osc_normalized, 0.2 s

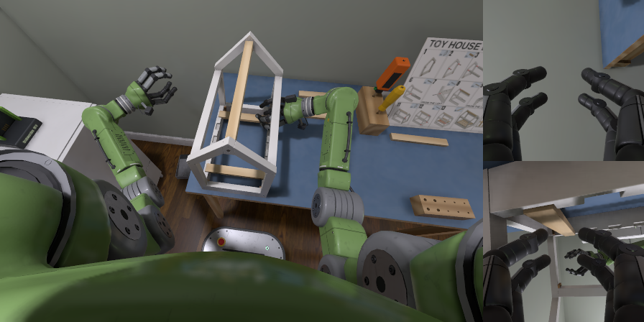R 561 -10 87, 14 84 -52, -98 20 7, 35, tips 18 -25 147, 18 25 146, -18 25 146, -18 -25 146. L 615 341 151, 76 -65 0, 0 0 -100, 40, tips 18 28 146, 18 -28 146, -18 -28 147, -18 28 147. Base. Camera 95 9 644, 43 6 -90, 13 -99 0

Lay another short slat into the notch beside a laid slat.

[0.000, -0.103, 0.002, 0.000, 0.000, 0.000, 0.35, 0.000, -0.028, 0.005, 0.000, 0.030, 0.000, 0.000, 0.032, 0.001, 0.000, -0.029, 0.004, 0.000, 0.000, 0.000, 0.000, 0.000, 0.000, 0.36, 0.000, 0.000, 0.000, 0.000, 0.000, 0.000, 0.000, 0.000, 0.000, 0.000, 0.000, 0.000, 0.000, 0.000, 0.000]
